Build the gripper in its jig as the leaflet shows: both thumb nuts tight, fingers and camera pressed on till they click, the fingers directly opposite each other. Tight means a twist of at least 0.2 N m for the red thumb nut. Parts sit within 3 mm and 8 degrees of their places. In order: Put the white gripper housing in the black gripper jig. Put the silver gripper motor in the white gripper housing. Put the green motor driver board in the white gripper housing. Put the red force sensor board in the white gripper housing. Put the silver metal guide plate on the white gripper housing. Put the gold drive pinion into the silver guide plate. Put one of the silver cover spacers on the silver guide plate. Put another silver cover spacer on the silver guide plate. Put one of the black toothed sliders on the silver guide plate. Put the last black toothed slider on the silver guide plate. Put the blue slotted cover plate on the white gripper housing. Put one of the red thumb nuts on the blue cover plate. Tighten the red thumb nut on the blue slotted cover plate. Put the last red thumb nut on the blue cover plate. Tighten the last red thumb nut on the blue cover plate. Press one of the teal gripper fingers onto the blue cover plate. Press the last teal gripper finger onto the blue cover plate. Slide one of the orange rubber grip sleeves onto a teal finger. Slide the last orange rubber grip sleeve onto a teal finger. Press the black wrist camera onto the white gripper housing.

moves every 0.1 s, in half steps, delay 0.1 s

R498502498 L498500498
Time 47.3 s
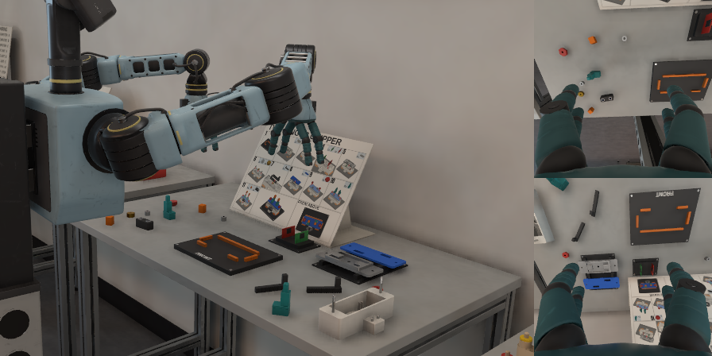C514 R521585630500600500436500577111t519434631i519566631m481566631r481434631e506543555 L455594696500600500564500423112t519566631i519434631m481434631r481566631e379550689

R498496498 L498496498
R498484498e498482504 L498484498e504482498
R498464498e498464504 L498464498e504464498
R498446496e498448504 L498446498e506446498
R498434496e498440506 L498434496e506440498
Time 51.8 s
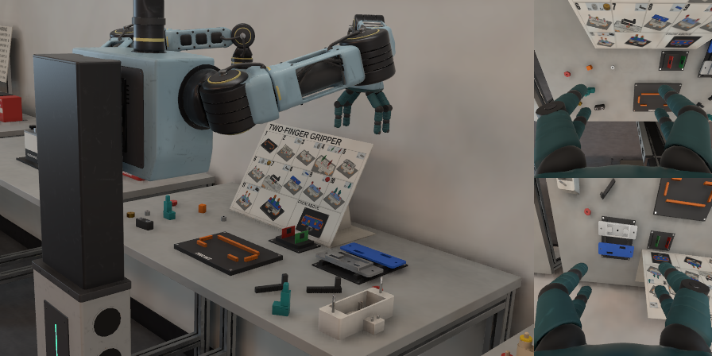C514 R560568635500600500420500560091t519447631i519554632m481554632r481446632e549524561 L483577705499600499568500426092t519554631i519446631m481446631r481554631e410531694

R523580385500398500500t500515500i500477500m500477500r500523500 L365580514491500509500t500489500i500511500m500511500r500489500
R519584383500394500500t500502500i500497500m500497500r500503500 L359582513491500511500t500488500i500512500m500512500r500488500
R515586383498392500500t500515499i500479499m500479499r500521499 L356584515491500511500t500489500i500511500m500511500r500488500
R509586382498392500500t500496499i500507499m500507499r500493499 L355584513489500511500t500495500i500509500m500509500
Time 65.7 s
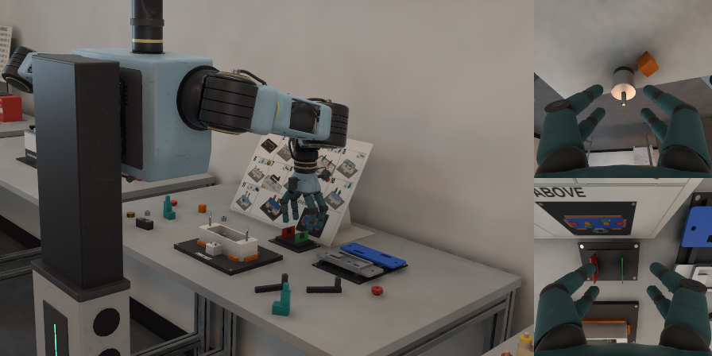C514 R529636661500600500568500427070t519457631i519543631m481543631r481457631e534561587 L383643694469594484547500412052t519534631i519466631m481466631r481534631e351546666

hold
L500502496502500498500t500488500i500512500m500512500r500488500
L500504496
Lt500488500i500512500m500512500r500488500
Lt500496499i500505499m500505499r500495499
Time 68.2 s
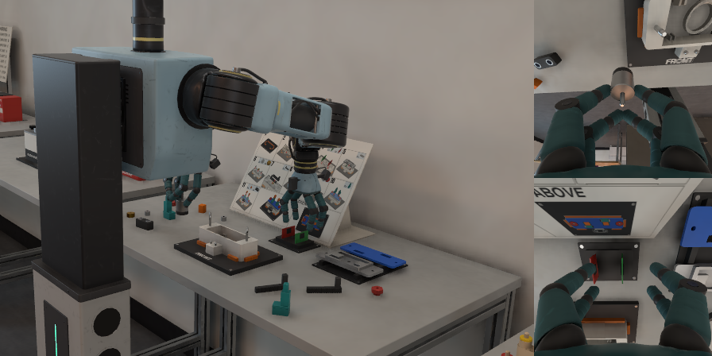C514 R529636661500600500568500427070t519457631i519543631m481543631r481457631e534561587 L454621651472594480562502422026t519520631i519478631m481494626r481506626e405549695

L652504427498486496500t500490497i500518494m500501500
L635522434500488496500i500517494m500500499r500499500
L596548453500490496500t500491497m500499500r500501500
L554566472i500516495
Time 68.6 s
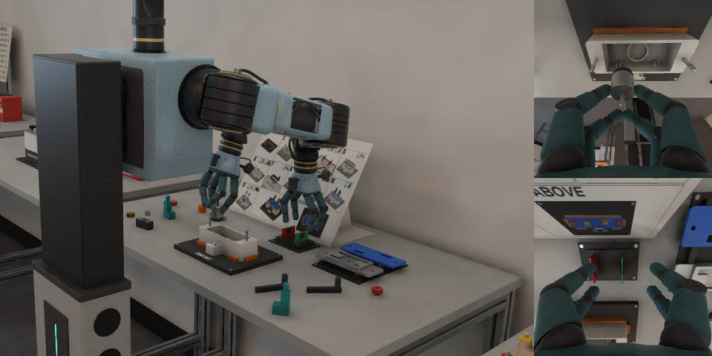C514 R530636661500600500568500427070t519457631i519543631m481543631r481457631e534561587 L476624641474594478567501426026t519521631i519478631m481493627r481507627e428551692

L523572488
L506564494i500517494m500501500r500499500
L500546496
Lt500489496i500518493m500502499r500498499
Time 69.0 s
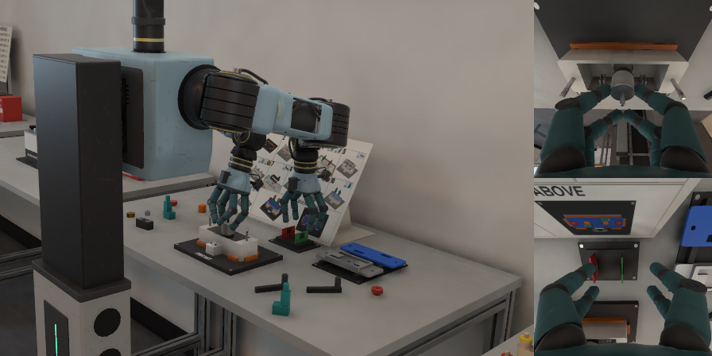C514 R529636661500600500568500427070t519457631i519543631m481543631r481457631e534561587 L479633640475594477568501427027t519521631i519478631m481492627r481508627e432557690

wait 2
Lt500489497r500498499
Li500520493m500503499r500497499
L500502500500500500500t500488496i500521492
L500504500498500506500
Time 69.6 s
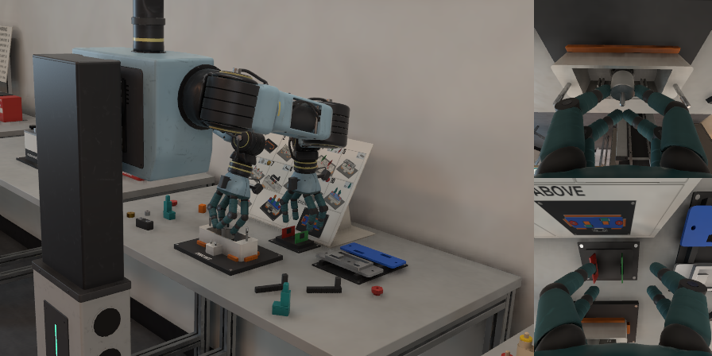C514 R529636661500600500568500427070t519457631i519543631m481543631r481457631e534561587 L479635640475594477568500427026t519521631i519478631m481493626r481507627e432557690

L502506502497502510500i500520493
L502508500
L502510500
L500514498
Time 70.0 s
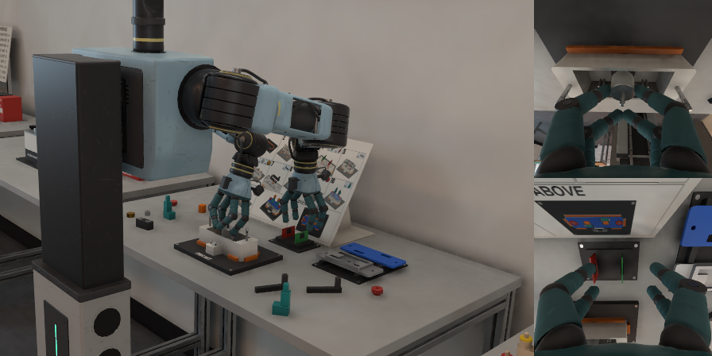C514 R529636661500600500568500427070t519457631i519543631m481543631r481457631e534561587 L479636640471593476568502426026t519521631i519478631m481493627r481507627e433558689

L500514498
L498516498500500500500
L500514498
L500514498
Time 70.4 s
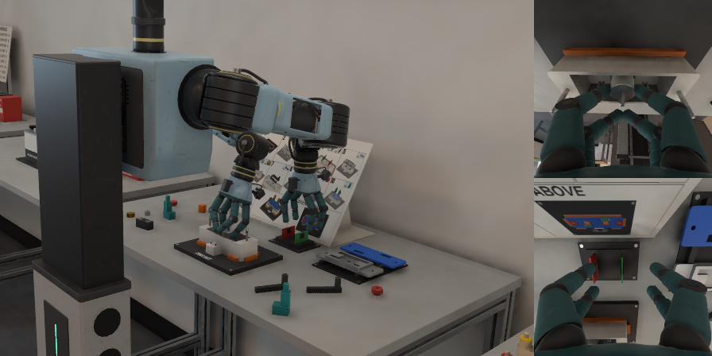C514 R529636661500600500568500427070t519457631i519543631m481543631r481457631e534561587 L479637640471593476568502426026t519521631i519478631m481493627r481507627e434559689

L500514498
hold
hold
hold
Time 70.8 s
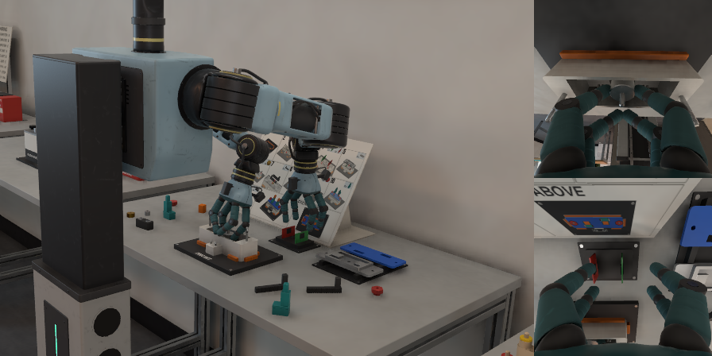C514 R529636661500600500568500427070t519457631i519543631m481543631r481457631e534561587 L479639640471593476568502426026t519520631i519478631m481493627r481507627e434560688

hold
R500504500t500507500i500494500m500494500r500506500
Rt500513500i500488500m500488500r500512500
R500506500t500513500m500488500
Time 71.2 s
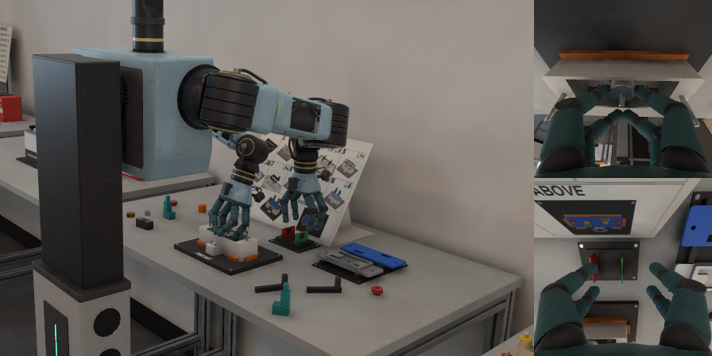C514 R529636661500600500568500427060t519462631i519539631m481539631r481461631e534561587 L479639640471593476568502426026t519520630i519478631m481493627r481507627e434560688

Rt500512500i500488500m500488500r500512500
R500506498t500512501i500488500m500488500r500512500
R498506498t500512500i500488500m500488500r500512500
R498506498t500510500i500487500m500488500r500513500
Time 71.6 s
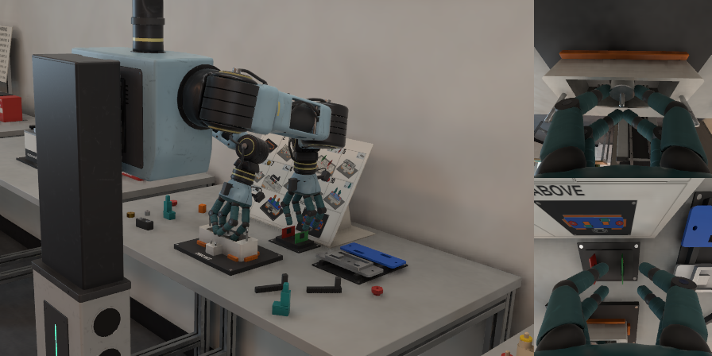C514 R529637661500600500568500427031t519478631i519525631m481525631r481475631e534561588 L479639640471593476568502426026t519520630i519478631m481493627r481507627e434560688

R498508498t500505498i500492498m500492498r500508498
R500516498t500514494i500478491m500478491r500522491
R500528500t500504499i500494498m500494498r500506498
R500534500t500510497i500483494m500484494r500517494
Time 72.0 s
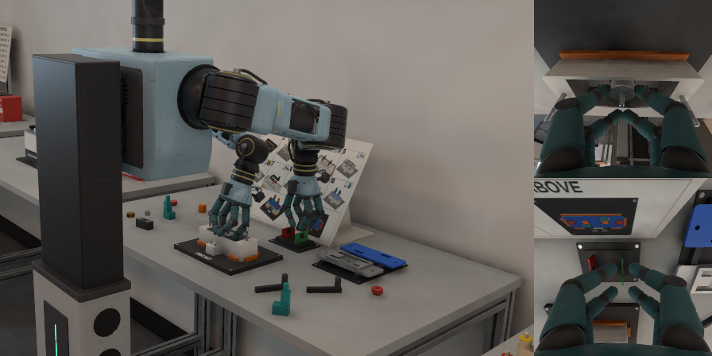C514 R529639661500600500568500427002t519490628i519508627m481508627r481492627e533562588 L479639640471593476568502426026t519520630i519478631m481493627r481507627e434560688

R500534498t500497502i500502502m500503502r500498502
R498524498t500495503i500508504m500508504r500492504
R500514498502500500500t500493503
hold
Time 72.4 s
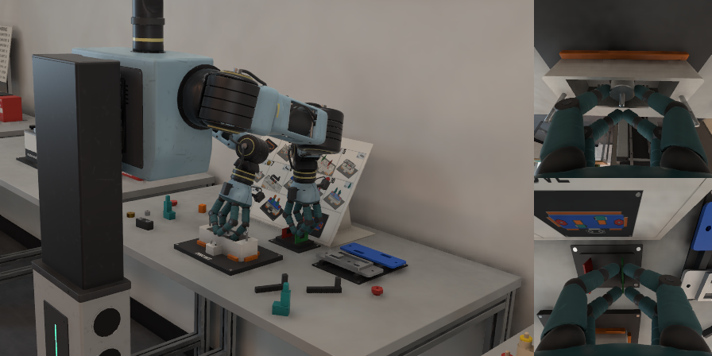C514 R529643661500600500568500427007t519487630i519511629m481512629r481489629e532564589 L479639640471593476568502426026t519520630i519478631m481493627r481507627e434560688

hold
Lt500489497i501521492
hold
Rt500504500i500495500m500495500r500505500 Lt500492498i500516495
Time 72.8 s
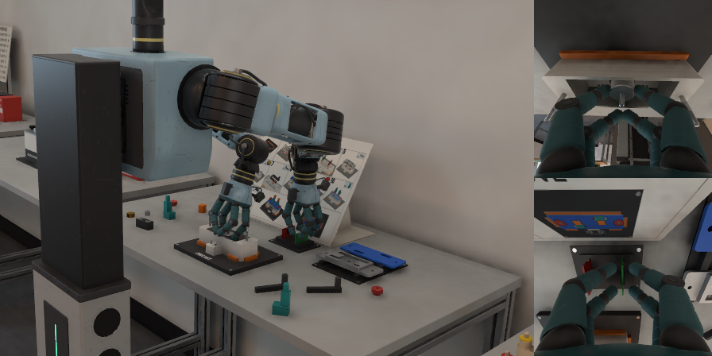C514 R529643661500600501568500427015t519484631i519516631m481516631r481484631e532565588 L479639640471593476568502426026t519520631i519478631m481493627r481507627e434560688

R498502498 Lt500497500i500505499m500501500r500499500
Rt500504500i500495500r500505500 Lt500501500i500499500m500499500r500501500
Rt500505500i500495500m500495500r500505500 L498502498t500503500i500497500m500497500r500503500
Ri500495500m500495500r500505500 L498498498t500505499i500495499m500495500r500505500
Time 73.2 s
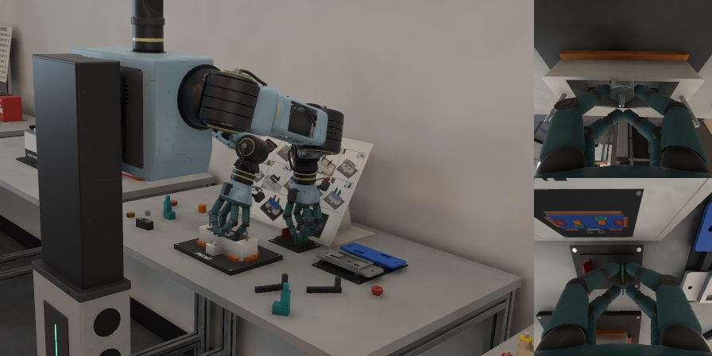C514 R529643661500600500568500427005t519489631i519510631m481511631r481489631e532565588 L479639640471593476568502426030t518522631i519476631m481492627r481508627e434560688

R498500498t500505500i500495500m500495500r500505500 L498482498t500508500i500492500m500485503r500515503
Rt500505500i500495500m500495500r500505500 L498464500t500505500i500495500m500484503r500516503
R498500498t500501500i500498499m500498499r500502499 L497448508500500498500i500499500m500486503r500514503
R498498498t500507496i500487493m500487493r500513493 L492442523502500496500m500491502r500509502
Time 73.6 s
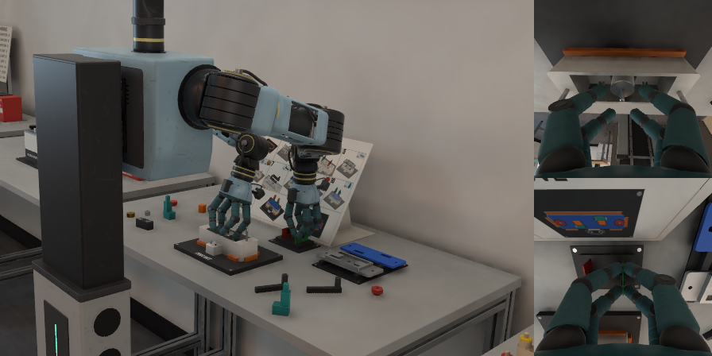C514 R529643661500600500568500427000t519492632i519508632m481508632r481492632e532564588 L479636640471593476568502426042t519529631i519470631m481480629r481520629e433559689

R498486498t500514491i500476485m500476485r500524485 L481450561507500490500
R498468498t500519488i500470480m500470480r500530480 L468462600513500485500m500497501r500503501
R498450498m500472481 L452470627517500481500
R494436498t500518490i500472481 L439474640520500477500e370460526
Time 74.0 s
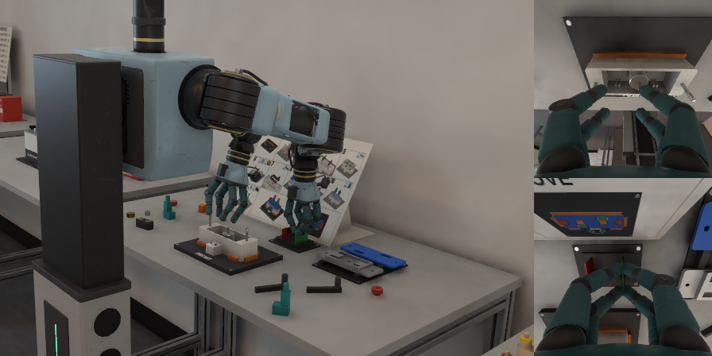C514 R529640662500600501568500427000t519494630i519506630m481506630r481494631e533563588 L476628653478596481568501427041t519529631i519472631m481473631r481527631e421552694

R467428491 L425476639520500477500m500499500r500501500e352460517
R433426485 L416476634520500477500
R394438476 L407476623520500477500
R368450472 L401478613520498479500
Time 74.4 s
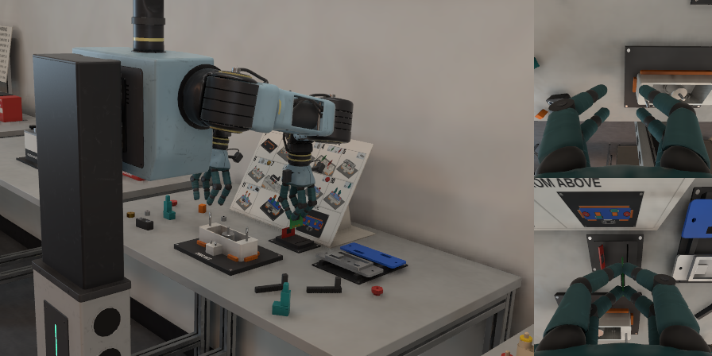C514 R524630661500600501568500427000t519494630i519506630m481506630r481494631e536558586 L465624672489599490568500427041t518529631i519472631m481472631r481528631e404548695

R350462467 L411482592517500481500
R342468466498500502500 L427488569513500487500
R340472464 L455492541509500493500
R344476466 L476496520
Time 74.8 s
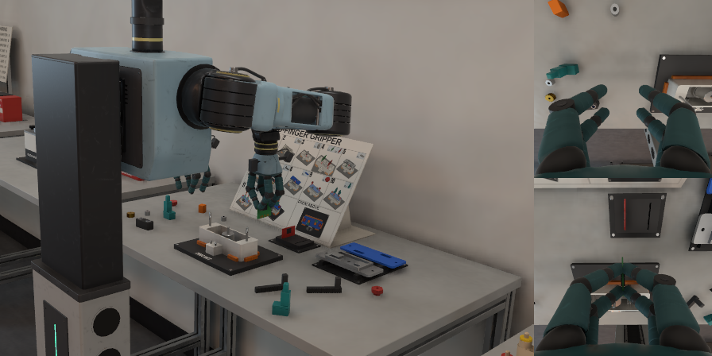C514 R498623655501600501568500427000t519494630i519506630m481506630r481494631e535555589 L451621687500600498568499427041t519529631i519472631m481472631r481528631e378546689

R354494467
R372516472 L498500500502500500500
R411540479
R449552486
